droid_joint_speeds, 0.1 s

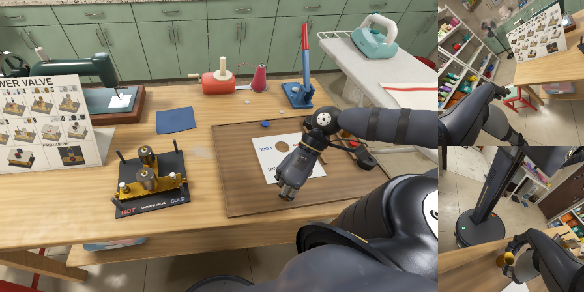R joints 94 99 -121 121 115 -69 -99, 253 -358 53, 0 0 -100, -32 95 0, 22, tips 15 27 124, 24 65 125, 6 64 125, -10 40 62, -21 40 56. L joints -36 63 86 133 86 -106 23, 291 466 314, 0 0 -100, -98 -18 0, 96, tips 15 12 123, 21 -106 124, 4 -106 125, -13 -107 122, -28 -104 102. Torso joints 642. Base. Head -30 50. Camera 117 -39 589, 56 -32 -77, -50 -87 0

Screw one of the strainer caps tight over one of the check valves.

[0.08, -0.35, 0.22, 0.14, 0.09, -0.26, 0.13, 0.92, 0.000, 0.000, 0.000, 0.000, 0.000, 0.000, 0.000, 0.000, 0.000, 0.000, 0.000, 0.000, -0.006, 0.000, -0.015, 0.00, 0.00, -0.01, -0.01, -0.01, 0.01, 0.00, 0.00, 0.000, 0.000, 0.000, 0.000, 0.000, 0.000, 0.000, 0.000, 0.000, 0.000, 0.000, 0.000, 0.000, 0.000, 0.000, 0.000, 0.000, 0.000, 0.00, 0.00, 0.00]
